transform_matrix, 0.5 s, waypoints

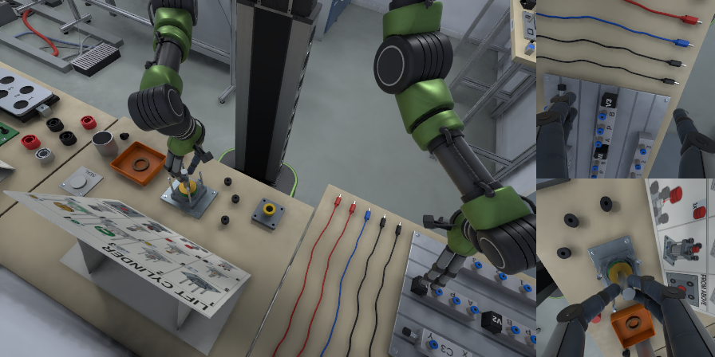R 468 -20 118, 18 -6 -98, 93 -31 19, 10, tips 0 -15 146, 12 10 147, -12 14 147. L 442 594 139, 0 0 -100, -100 0 0, 126, tips 0 75 145, 12 -74 147, -12 -74 147. Base. Camera 807 267 726, -56 -12 -82, -35 93 10
right matrix: 0.318 0.931 0.180 0.468 0.948 -0.311 -0.063 -0.020 -0.003 0.191 -0.982 0.118; gripper: 0.010; thumb: 0.000 -0.015 0.146; index: 0.012 0.010 0.147; middle: -0.012 0.014 0.147
left matrix: 0.001 -1.000 -0.002 0.442 -1.000 -0.001 -0.002 0.594 0.002 0.002 -1.000 0.139; gripper: 0.126; thumb: 0.000 0.075 0.145; index: 0.012 -0.074 0.147; middle: -0.012 -0.074 0.147
base: 0.000 0.000 0.000

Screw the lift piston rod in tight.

right matrix: 0.964 0.260 0.052 0.470 0.265 -0.946 -0.185 -0.019 0.001 0.192 -0.981 0.113; gripper: 0.000; thumb: 0.000 0.001 0.139; index: 0.012 0.000 0.142; middle: -0.012 -0.001 0.142
